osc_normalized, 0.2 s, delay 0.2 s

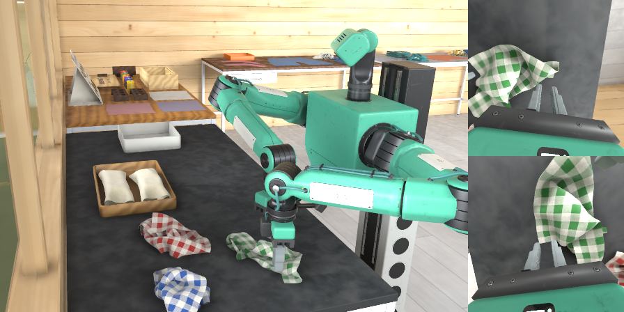R 419 227 38, 0 0 -100, 94 33 0, 23. L 477 385 46, 1 -1 -100, 27 96 -1, 19. Base. Camera 896 1266 649, -31 -89 -33, -95 32 2

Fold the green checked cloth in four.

[0.001, 0.005, -0.043, 0.000, 0.000, 0.000, 0.58, -0.028, -0.001, -0.052, 0.000, 0.000, 0.000, 0.65, 0.000, 0.000, 0.000]
